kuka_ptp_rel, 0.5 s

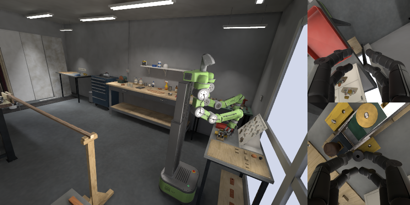R joints -40 1 52 50 119 153 106, 393 83 49, -17 -9 -98, 61 78 -18, 18, tips 18 -17 147, 18 16 145, -18 7 143, -18 -8 143. L joints 38 -1 66 51 113 156 -47, 441 476 135, 0 0 -100, 54 84 -1, 26, tips 18 21 146, 18 -21 147, -18 -21 147, -18 21 147. Torso joints 798. Base. Camera 278 -1432 766, -44 84 -32, 87 49 8

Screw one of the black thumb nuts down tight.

R: PTP_REL {A1 0.46, A2 2.58, A3 0.99, A4 -6.14, A5 -8.84, A6 11.43, A7 35.91}
R: GRIP(2.7)
R: SET_index({index_x -0.5, index_y 1.1, index_z 1.0})
L: PTP_REL {A1 0.01, A2 -0.02, A3 0.12, A4 -0.08, A5 -0.04, A6 0.05, A7 -0.05}
L: GRIP(25.5)
